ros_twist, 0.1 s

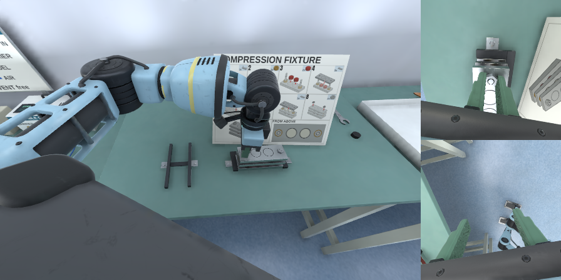R 343 -374 171, 1 0 -100, -87 -49 -1, 68. L 499 58 74, 0 0 -100, 95 31 0, 16. Base. Head 25 50. Camera 189 32 472, 59 27 -76, 42 -91 0

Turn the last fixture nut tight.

right_twist: {linear: {x: 0.000, y: 0.000, z: 0.000}, angular: {x: 0.00, y: 0.00, z: 0.00}}
right_gripper: {position: 0.068}
left_twist: {linear: {x: -0.002, y: -0.004, z: -0.003}, angular: {x: 0.02, y: 0.00, z: -2.18}}
left_gripper: {position: 0.000}
cmd_vel: {linear: {x: 0.000, y: 0.000}, angular: {z: 0.00}}
head: {pan: 0.00, tilt: 0.00}
